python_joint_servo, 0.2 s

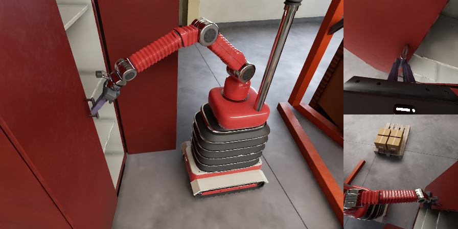R joints -17 41 69 -22 33 -147, 855 197 990, 66 -1 -75, -2 -100 0, 14. Camera 630 1076 1685, -13 -74 -66, -98 18 0
arm.servo_j([-0.298, 0.716, 1.196, -0.390, 0.568, -2.568])
arm.gripper.move(0.014)

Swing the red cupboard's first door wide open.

arm.servo_j([-0.318, 0.665, 1.286, -0.427, 0.539, -2.513])
arm.gripper.move(0.000)
